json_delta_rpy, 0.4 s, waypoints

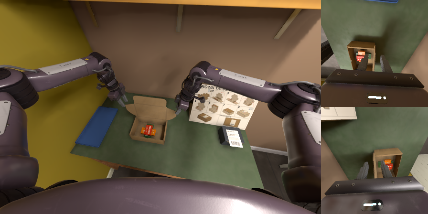R 529 -88 222, 3 22 -98, -99 13 0, 36. L 575 254 223, -4 -21 -98, 99 -14 -1, 35. Base. Head 2 52. Camera 132 3 758, 61 2 -79, 4 -100 0

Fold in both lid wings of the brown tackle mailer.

{"right": {"position": {"x": 6.3, "y": 21.4, "z": -31.9}, "rotation": {"roll": 0.4, "pitch": 1.1, "yaw": 0.1}, "grip": 0.00}, "left": {"position": {"x": -1.2, "y": -20.5, "z": -32.5}, "rotation": {"roll": 0.5, "pitch": 0.9, "yaw": 0.5}, "grip": 0.00}, "base": {"forward": -0.2, "left": -0.1, "turn_left": 0.0}, "head": {"pan": 0.1, "tilt": 0.0}}
